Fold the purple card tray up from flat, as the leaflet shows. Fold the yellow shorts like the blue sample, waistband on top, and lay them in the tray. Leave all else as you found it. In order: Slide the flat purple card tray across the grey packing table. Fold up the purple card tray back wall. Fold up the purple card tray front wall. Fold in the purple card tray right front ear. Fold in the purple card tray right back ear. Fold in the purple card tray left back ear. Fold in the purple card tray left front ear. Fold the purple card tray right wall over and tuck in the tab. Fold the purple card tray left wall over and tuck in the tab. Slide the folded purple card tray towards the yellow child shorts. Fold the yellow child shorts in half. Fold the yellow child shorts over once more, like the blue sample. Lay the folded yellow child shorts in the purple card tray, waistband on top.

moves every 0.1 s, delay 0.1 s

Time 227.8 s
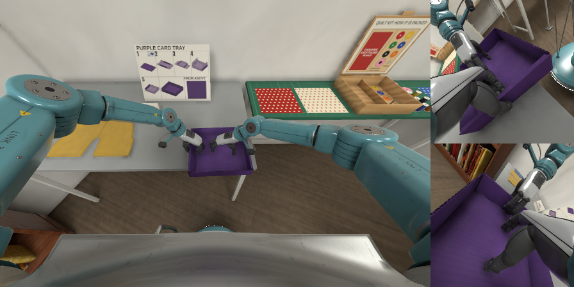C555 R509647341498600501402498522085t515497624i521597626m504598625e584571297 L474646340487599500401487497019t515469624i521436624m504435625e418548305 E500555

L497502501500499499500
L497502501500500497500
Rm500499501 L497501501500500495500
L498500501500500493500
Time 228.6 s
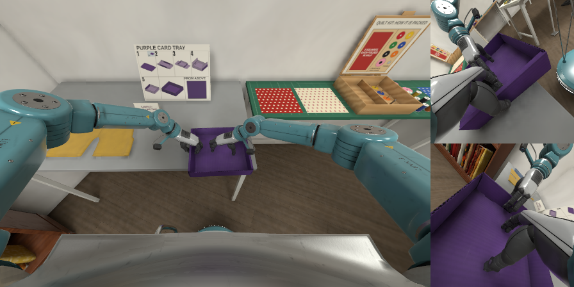C555 R509647341499600501402498522085t515497625i521597626m504597625e584571297 L472646340498600500400498497013t515464623i520436624m504436625e412553302 E500555

hold
hold
L500500501500499500500
hold
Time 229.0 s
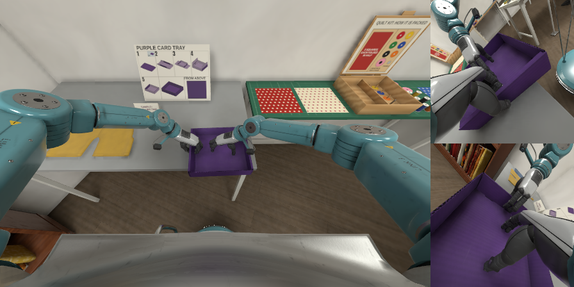C555 R509647341499600501402498522085t515497625i521597626m504597625e584571297 L472646340498600500400498497013t515464623i520436624m504436624e412553302 E500555

L499500501
hold
L499500501
L498500501t503477490m500510496
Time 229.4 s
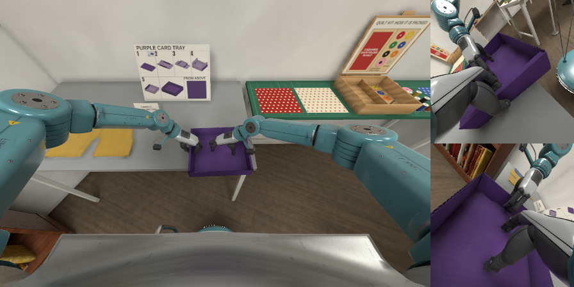C555 R509647341499600501402498522085t515497625i521597626m504597625e584571297 L472646340498600500400498496012t515463623i520436624m504436624e411553301 E500555

Rt499499500 Lt503476490i500520493m500512496
hold
Rt499499499
hold
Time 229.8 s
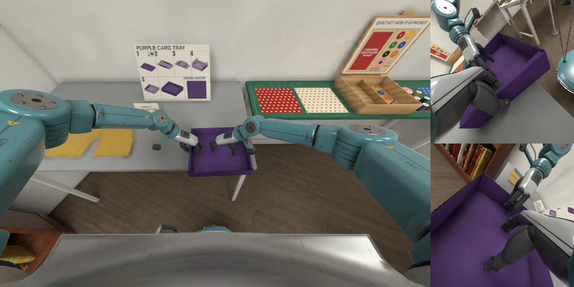C555 R509647341499600501402498522085t515497625i521597626m504597625e584571297 L472646340498600500400498496009t514462622i520438625m504437625e411553301 E500555

hold
Lt503476490i500519493m501511496
hold
hold
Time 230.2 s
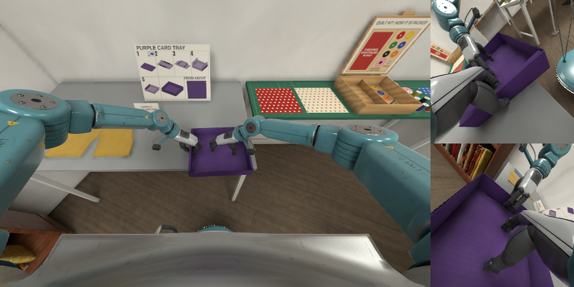C555 R509647341498600501402498522086t515496624i521597626m504597625e584571296 L471646340498600500400498496004t515460622i521442624m505441624e411553301 E500555

hold
hold
R504500497t500509501i500495500m500494500e505496501 L501500501
R505489496t500514501i500490500m500489500e509489502
R503483493500499502500t500514501i500489500m500488500e513489500
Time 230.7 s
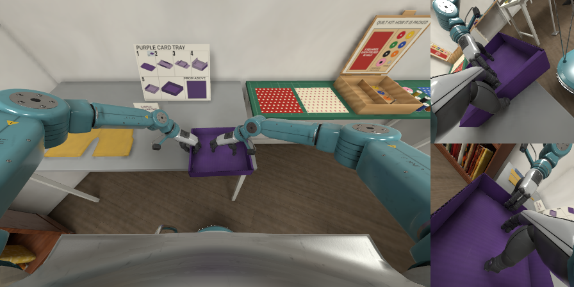C555 R510646340499600501402499521079t515500624i521594626m504594625e585570296 L472645340498600500400498496004t515460623i521442624m505441624e411553301 E500555

R502482488500498503500t500511500i500489500m500488500
R503485485500497503500t500509500i500489500m500488500
R502486486500497502500t500509500i500489500m500488500 L500500500
R496488486500497502500t500509500i500488500m500488500
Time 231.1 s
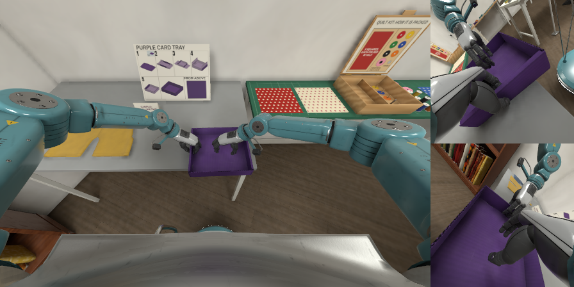C555 R511638335495600501402495518047t515516625i521578626m504577625e592565295 L471645340498600500400498496004t515460623i521442624m505441624e411553301 E500555

R489489486500497503500t500509500i500487500m500488500 Lm500509495
R487489487500497503500t500510500i500487500m500488500
R486489488500497503500t500511500i500488500m500489500
R486489488500497503500t500511500i500493500m500495500
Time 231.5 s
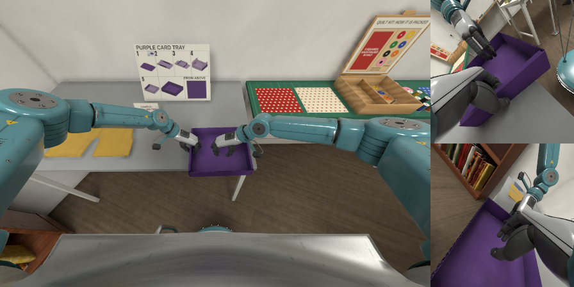C555 R507634330491600501401491514024t515525625i521565626m504564626e593564295 L471645340498600500400498496004t515460623i521442624m505441624e411553301 E500555

R485490488501497504500t500505500i500496500m500496500
R482492491501497504500t500503499i500498499m500499499
R478495493500497503500t501510496i500492497m500495498
R475497495500497503500t500502500i500499500m500499500e484501507
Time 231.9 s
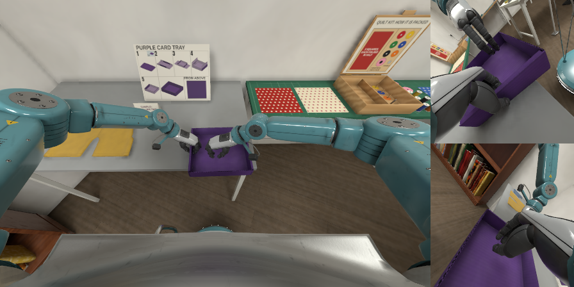C555 R498630325486599502401486509007t515535624i521557625m504558625e591564296 L471645340498600500400498496004t515460623i521442624m505441624e411553301 E500555

R475497496500497503500
R475496496500497503500
R476497495500497503500
R479499496
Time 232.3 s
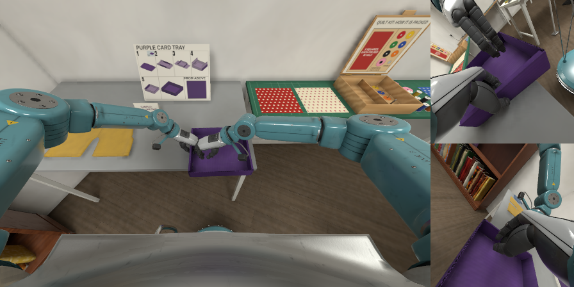C555 R487629323482598501402482505008t515535625i521558626m504558625e583566299 L471645340498600500400498496004t515460623i521442624m505441624e411553301 E500555

R482501498501499501500
R484502499501499501500
R484503498500499501500
R485503498500499501500
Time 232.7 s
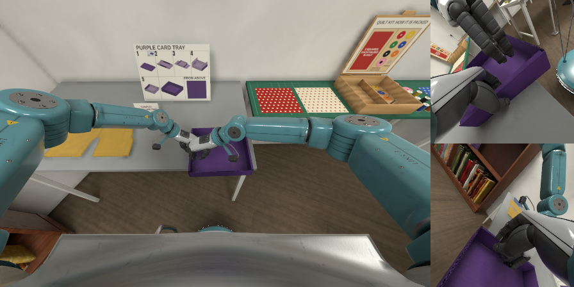C555 R481629323480598501402480503008t515535625i521558626m504558625e579567300 L471645340498600500400498496004t515460623i521442624m505441624e411553301 E500555

R486503498500499501500
R491504499
R497506500
R500507500
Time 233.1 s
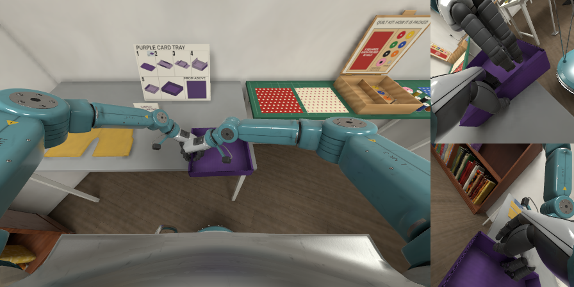C555 R476631322479598501402479502008t515535625i521558626m504558625e574569300 L472645340498600500400498496004t515460623i521442624m505441624e411553301 E500555

R500507500
hold
hold
R500500500
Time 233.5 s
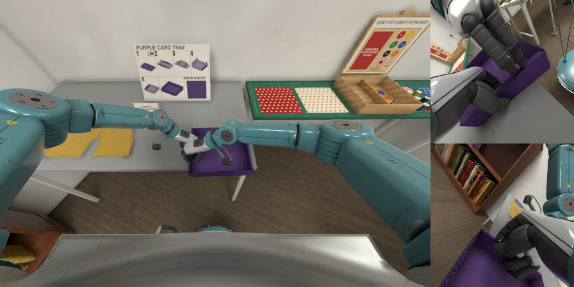C555 R476633322479598501402479502008t515535625i521558626m504558625e573570299 L471645340498600500400498496004t515460623i521442624m505441624e411553301 E500555

hold
R500501500
R501503500 Lt503478490i499517492m500510495
R501505500
R501505500
R501507500
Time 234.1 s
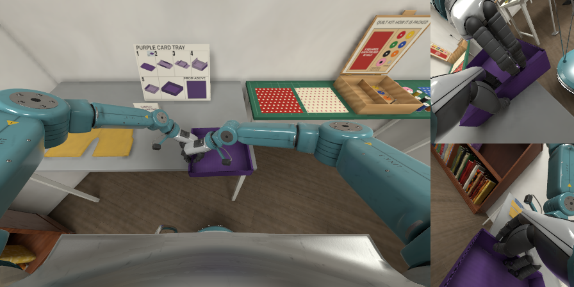C555 R476634322479598501402479502008t515535625i521558626m504558625e573571299 L471646340498600500400498496003t515460623i522442624m505441624e411553301 E500555

R501509500
R501510500m500501501
hold
R503509500m500503503
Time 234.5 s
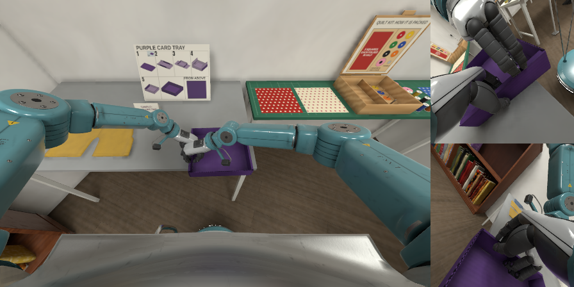C555 R475634322478598502402478502007t515535625i521558626m504556623e573572299 L471646340498600500400498496004t515460623i522442624m505441624e411553301 E500555

hold
Ri501501500m500504504
hold
Rm500505504
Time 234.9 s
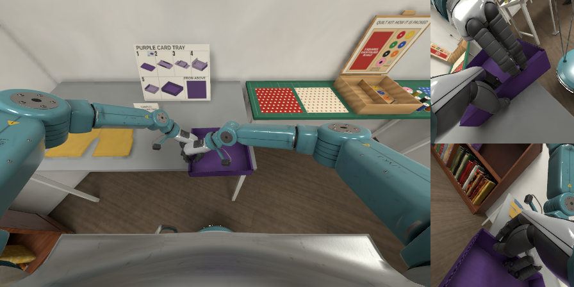C555 R475634322478598502402478502007t515535625i521558626m504557623e573572299 L471646340498600500400498496004t515460623i522442624m505441624e411553301 E500555

hold
Rm499505505 Lt502483493i498513494m500507496
Ri499500500m499506505 Lt501494498i499504498m500503499
R503511500 Lt500501500i500499500m500499500
Rm499507505
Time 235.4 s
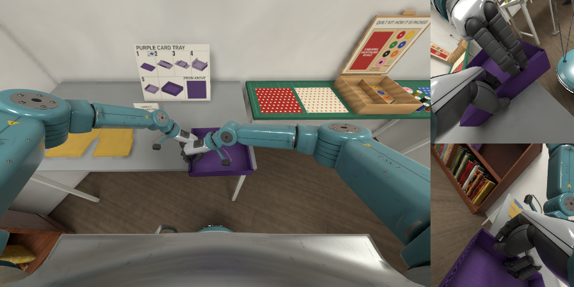C555 R475634322478598502403478502008t515535625i522559626m504556624e573572299 L471646340498600500400498496004t515460623i522441624m505440624e411553301 E500555

R503512500
Rm499508505
hold
Rm499509505
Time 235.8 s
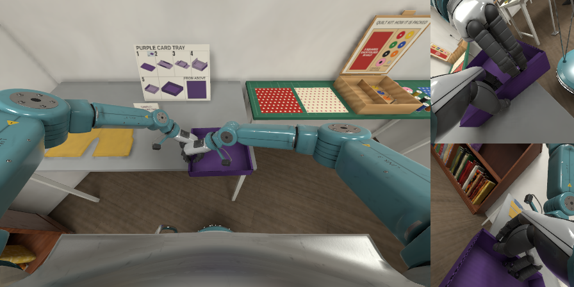C555 R475634322478597502403478502007t515535625i521559626m504556624e573572299 L471645340498600500400498496008t515463623i522440624m505439624e411553301 E500555

Rm499510505
Lt501498500i500501500
Lt501497499
Rm499511506
R502510500t500498500i500502500m499513505e498500501 Li501502499m500501499
